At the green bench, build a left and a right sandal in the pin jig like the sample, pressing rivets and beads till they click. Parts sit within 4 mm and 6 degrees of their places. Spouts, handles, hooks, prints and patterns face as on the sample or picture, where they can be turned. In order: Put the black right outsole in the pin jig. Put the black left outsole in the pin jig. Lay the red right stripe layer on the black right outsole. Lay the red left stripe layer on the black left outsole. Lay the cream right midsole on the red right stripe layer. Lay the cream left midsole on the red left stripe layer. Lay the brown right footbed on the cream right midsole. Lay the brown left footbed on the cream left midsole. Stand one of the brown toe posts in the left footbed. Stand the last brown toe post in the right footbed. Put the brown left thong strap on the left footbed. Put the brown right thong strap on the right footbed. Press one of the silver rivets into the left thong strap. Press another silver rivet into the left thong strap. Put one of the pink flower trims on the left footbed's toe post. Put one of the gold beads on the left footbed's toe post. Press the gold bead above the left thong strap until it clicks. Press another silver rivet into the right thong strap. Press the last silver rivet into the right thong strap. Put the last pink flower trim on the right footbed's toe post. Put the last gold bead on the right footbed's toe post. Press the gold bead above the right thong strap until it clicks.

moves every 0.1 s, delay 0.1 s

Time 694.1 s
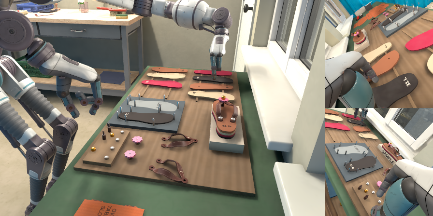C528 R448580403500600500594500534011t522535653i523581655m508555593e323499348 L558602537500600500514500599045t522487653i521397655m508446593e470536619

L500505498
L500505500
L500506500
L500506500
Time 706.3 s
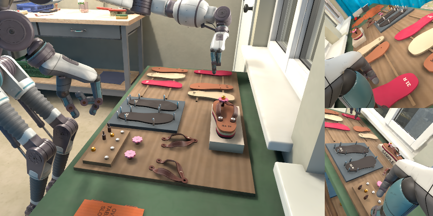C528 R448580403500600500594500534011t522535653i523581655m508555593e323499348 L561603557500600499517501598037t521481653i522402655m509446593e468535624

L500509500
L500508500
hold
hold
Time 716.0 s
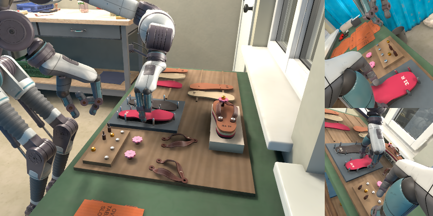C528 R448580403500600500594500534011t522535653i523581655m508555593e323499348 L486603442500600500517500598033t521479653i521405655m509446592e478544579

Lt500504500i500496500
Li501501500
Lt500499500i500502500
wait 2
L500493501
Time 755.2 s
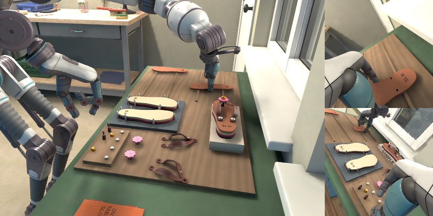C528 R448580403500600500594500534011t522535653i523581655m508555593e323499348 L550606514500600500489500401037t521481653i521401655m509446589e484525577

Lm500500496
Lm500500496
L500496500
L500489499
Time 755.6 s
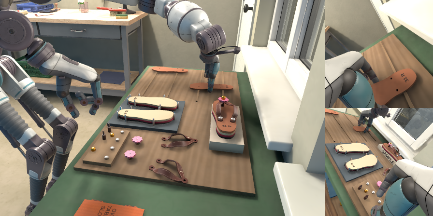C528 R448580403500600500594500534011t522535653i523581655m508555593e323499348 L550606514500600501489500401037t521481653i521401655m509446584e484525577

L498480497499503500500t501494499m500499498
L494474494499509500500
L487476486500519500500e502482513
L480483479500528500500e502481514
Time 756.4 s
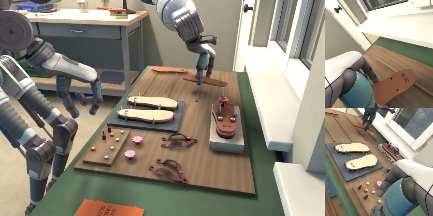C528 R448580403500600500594500534011t522535653i523581655m508555593e323499348 L539595501500600500436501423037t522481653i521402655m509445581e485514586

L474499473499536500500e499491514
L474499473499536500500e499491514
L474500472499536500500e499492512
L475500472499536500500e499493511
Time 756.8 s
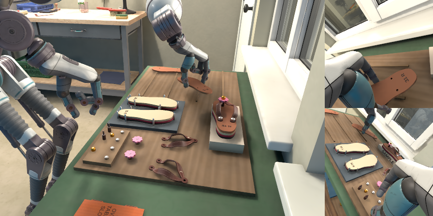C528 R448580403500600500594500534011t522535653i523581655m508555593e323499348 L530594491500600501409500459037t522481653i521402655m509445581e485511590

L475499472499537500500e498495513
L475500473499537501500e498495511
L475500472499536501500e499494509
L475500472498536500500e499495507
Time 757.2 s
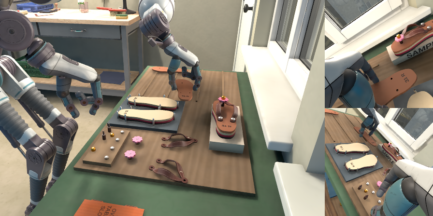C528 R448580403500600500594500534011t522535653i523581655m508555593e323499348 L518595477500600501401500517037t522481653i521402655m509445581e484508594

L475499472498536500500e500493503
L475498472498536500500e500492500
L475500472499536501500e501492495
L476499472499536501500e502488490
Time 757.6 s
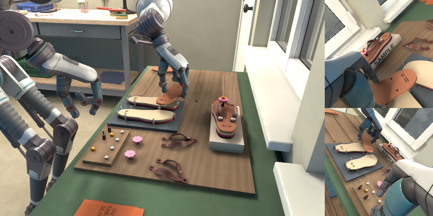C528 R448580403500600500594500534011t522535653i523581655m508555593e323499348 L508595467501600501419500559037t522481653i521402655m509445581e484505594

L476500472499536501500e503485484
L475499471499536501500e503481479
L478499473499533501500e503476471
L480499476499530501500e502475469
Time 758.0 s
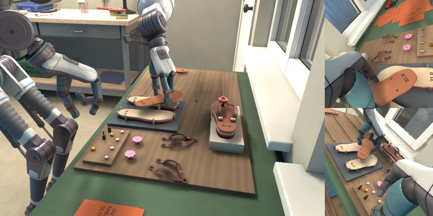C528 R448580403500600500594500534011t522535653i523581655m508555593e323499348 L498595456501600501460499591037t522481653i521402655m509445581e486499587

L482499478499528501500e501488475
L484498478499526500500e501507481
L485500481499523501500e502523484
L488501486499518501500e501523491
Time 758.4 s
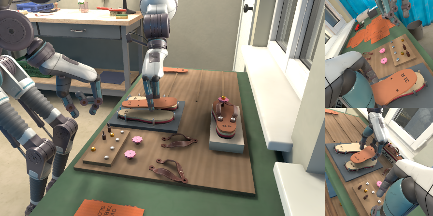C528 R448579403500600500594500534011t522535653i523581655m508555593e323498348 L490594446501600500500500600037t522481653i521402655m509445581e486494576

L493499491499511501500
hold
hold
L501499500500500500500
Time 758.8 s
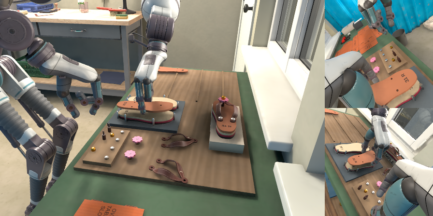C528 R448580403500600500594500534011t522535653i523581655m508555593e323499348 L486595442499600499518501598037t522481653i521402655m509445581e487501573

hold
hold
L502504501
L503508502
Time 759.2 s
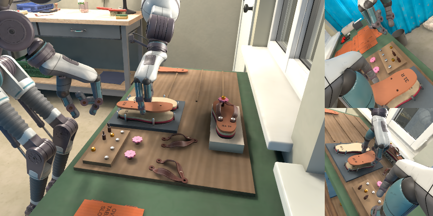C528 R448580403500600500594500534011t522535653i523581655m508555593e323499348 L486594442499600499518501598037t522481653i521402655m509445581e487501573

L503511501
L502511500
L500512500
L499510500
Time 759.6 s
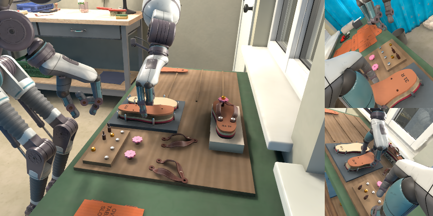C528 R448580403500600500594500534011t522535653i523581655m508555593e323499348 L487598442499600499518501598037t522481653i521402655m509445581e487504573

L499506500
L500501500500500499500
L500500500
hold
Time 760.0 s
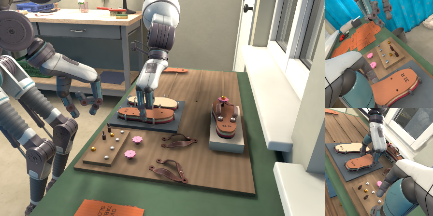C528 R448580403500600500594500534011t522535653i523581655m508555593e323499348 L487601442500600500518500598037t522481653i521402655m509445581e487505573

Lt500496500i501505500
Lt500499500i500502500
Lt500501500i500499500
hold
Lt500501500i500499500
Lt500501500i500499500
Lt500503500i500497500
Lt500505500i500495500m500501504
Li500497500m500500507
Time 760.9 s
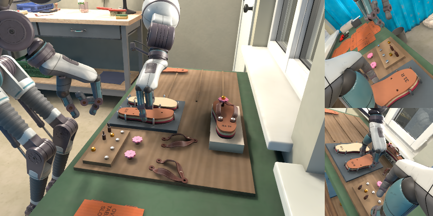C528 R448580403500600500594500534011t522535653i523581655m508555593e323499348 L487601442500600500518500598042t522484653i521399655m509445581e487505573

Lm500500508
Lm500500507
hold
Lm500500503
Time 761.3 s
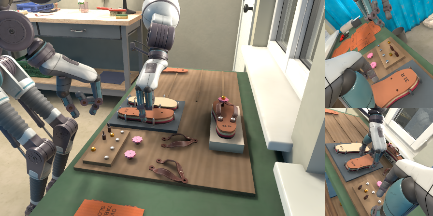C528 R448580403500600500594500534011t522535653i523581655m508555593e323499348 L487601442500600500518500598046t522487653i521396655m509446590e487505573

hold
hold
L501492502500499500500
L501485506500496500500e501482505
L503482517500488500500e500466514
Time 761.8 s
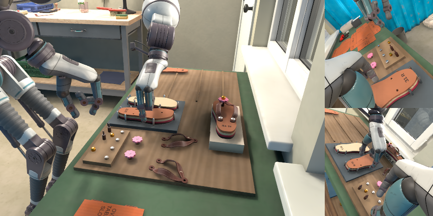C528 R448580403500600500594500534011t522535653i523581655m508555593e323499348 L487599443500600500517500599046t522488653i521396655m509446593e487502574

L503486527500480501500e498463523
L505488533500476501500e496470531
L504496534501476501500
L505499532501476501500
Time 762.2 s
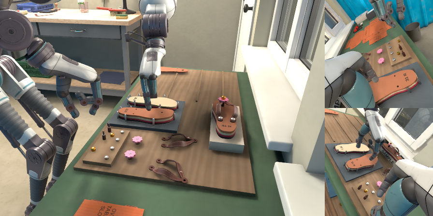C528 R448580403500600500594500534011t522535653i523581655m508555593e323498348 L488594452500600500493500600046t522488653i521396655m509446593e486492582

L506501535501474501500
L507500542500468500500
L508500549500463500500e490526548
L509500552500462500500e489521542
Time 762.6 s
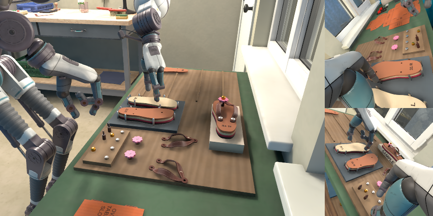C528 R448580403500600500594500534011t522535653i523581655m508555593e323498348 L491594467499600500456499590046t522488653i521396655m509446593e483497599

L509500552501462500500e489517535
L508501551501462500500e489515528
L508501550501461500500e491511522
L508502551502461500500e493508518
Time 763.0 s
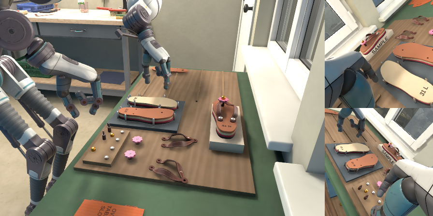C528 R448580403500600500594500534011t522535653i523581655m508555593e323499348 L494593491499600498412500547046t522488653i521396655m509446593e477506618

L509501551502462500500e493508515
L509501552502462500500e493507513
L508502552502461501500e494507512
L507502552502461501500e494507511
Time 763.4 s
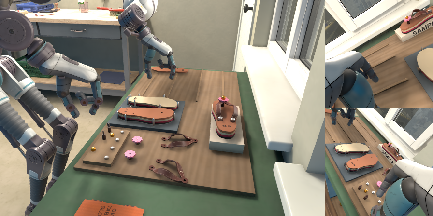C528 R448580403500600500594500534011t522535653i523581655m508555593e323499348 L497593510500600498400500501046t522488653i521396655m509446593e474508623

L508501551502462501500e494506510
L509501551502462501500e493506511
L508502551502461502500e493508511
L508501551502461502500e492507513
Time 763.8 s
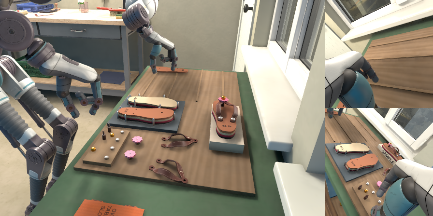C528 R448580403500600500594500534011t522535653i523581655m508555593e323499348 L500593534501600498418499442046t522488653i521396655m509446593e469512632

L508502551502462501500e491507514
L508503551502462501500e489507517
L507507547501465502500e489508515
L506511540501470502500e491508511
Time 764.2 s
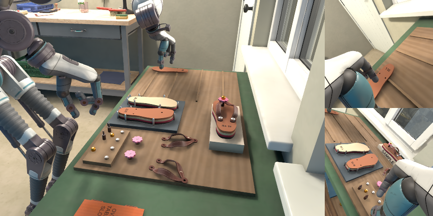C528 R448580403500600500594500534011t522535653i523581655m508555593e323499348 L503594555501600499460499408046t522488653i521396655m509446593e464515639

L505515530501477501500e494508507
L503517516501487501500
L501514506501495501500
L500507501
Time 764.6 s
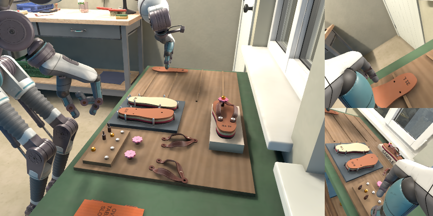C528 R448580403500600500594500534011t522535653i523581655m508555593e323499348 L505599566500600499486499401046t522488653i521396655m509446593e462517641

L500502500
hold
hold
L500501501
L500502502
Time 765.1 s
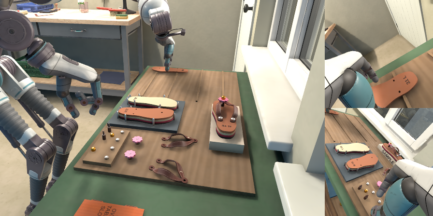C528 R448580403500600500594500534011t522535653i523581655m508555593e323499348 L504601566500600500487500401046t522488653i521396655m509446593e462518641

L500504503
L501504504
L501505503500501500500
L500505502
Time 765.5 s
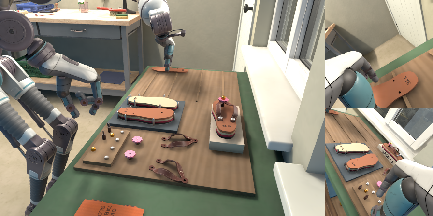C528 R448580403500600500594500534011t522535653i523581655m508555593e323499348 L505603567500600500487500401046t522488653i521396655m509446593e461519641

L500506501
L500506500
L500506500
L500506500
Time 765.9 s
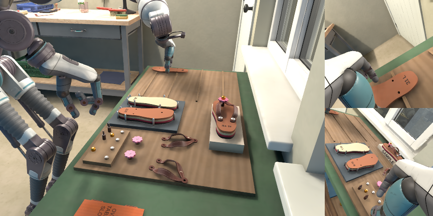C528 R448580403500600500594500534011t522535653i523581655m508555593e323499348 L505605568499600500486500401046t522488653i521396655m509446593e461520641

L500506500
L500506500
L500500500
hold
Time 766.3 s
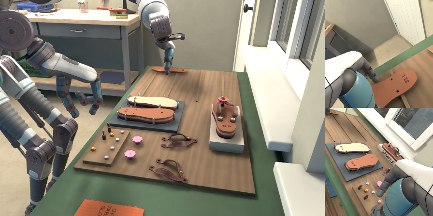C528 R448580403500600500594500534011t522535653i523581655m508555593e323499348 L505606568500600500486500401046t522488653i521396655m509446593e461520641

hold
hold
hold
hold
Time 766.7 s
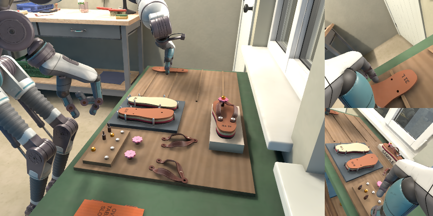C528 R448580403500600500594500534011t522535653i523581655m508555593e323499348 L505606568500600500486500401046t522488653i521396655m509446593e461520641

L500501499
L499501499500499499500t500498500
Lt500494500i500504500
hold
Lt500495500
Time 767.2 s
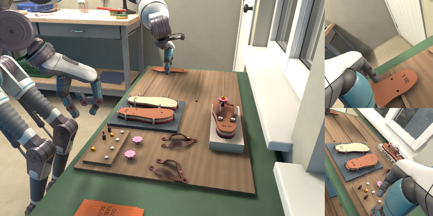C528 R448580403500600500594500534011t522535653i523581655m508555593e323499348 L505606568501600500487500401044t522486653i521396655m509446593e461521641

Lt499496500i500504500
Li500504500
Lt500497500
Lt500501500i500500499
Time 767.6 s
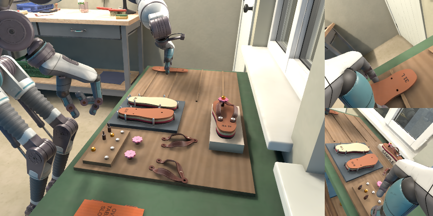C528 R448580403500600500594500534011t522535653i523581655m508555593e323499348 L505606568501600500487501401038t521481653i521399655m509446593e461521641

Lt501498500i501504500m500500499
Lt501495500i501506500m500501496
hold
Li501507500m500500496
Lt500495499m500500496
Lm500500496
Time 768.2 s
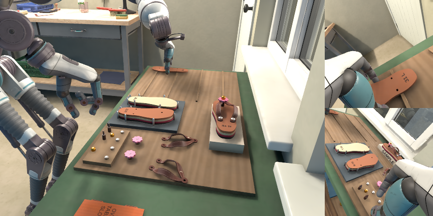C528 R448580403500600500594500534011t522535653i523581655m508555593e323499348 L505606568501600500487500401036t522479653i521400655m509446588e461521641

Lm500500496
Lm500500496
L500495500
L500489499499501500500m500499498
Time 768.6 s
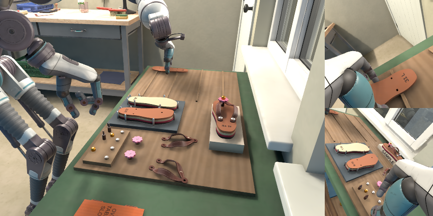C528 R448580403500600500594500534011t522535653i523581655m508555593e323499348 L504606568500600500487500401036t522479653i522400655m509446583e461521641

L500480497499503500500
L499475492500507500500
L497476481500518500500e504486498
L495482470500528500500e507486493
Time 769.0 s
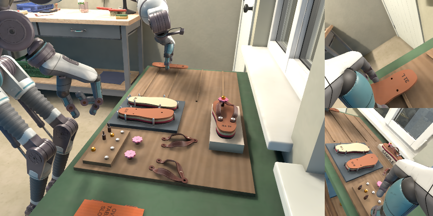C528 R448580403500600500594500534011t522535653i523581655m508555593e323499348 L505599566501600500482500402036t521480653i522400655m509445581e461518642

L494489463500534500500e508488490
L494495461500535500500e507492491
L494499461500536500500e506494492
L494500461500536499500e505494494
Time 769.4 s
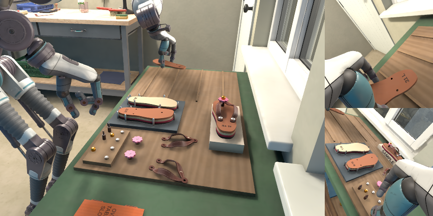C528 R448580403500600500594500534011t522535653i523581655m508555593e323499348 L503594552500600500441500419036t521480653i522400655m509445581e464513638

L494500461499537499500e503494496
L494499460499537499500e502494498
L493500461499536500500e502493498
L494500461499536500500e501495499
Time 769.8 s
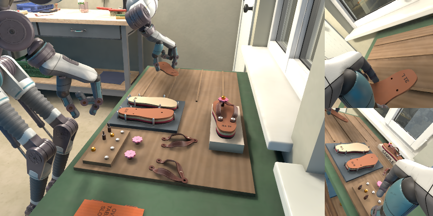C528 R448580403500600500594500534011t522535653i523581655m508555593e323499348 L500594536500600501409501460037t521480653i522400655m509445581e467511636

L495500461499536500500e501495500
L494500461498536500500e501494499
L494500461498536500500e502493498
L494500461499537500500e504492495
